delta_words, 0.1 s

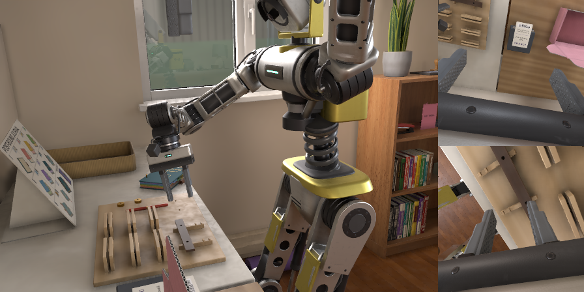R -117 378 892, 19 97 -17, -98 19 1, 42. L -65 -22 648, 0 100 0, 26 0 -97, 110. Base. Camera 504, -1 27 96, 100 4 0

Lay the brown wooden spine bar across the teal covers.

R right 11 down 16 near 39 tipaway 5 ccw 13 tipleft 9 L right 0 tipaway 0 B500500500
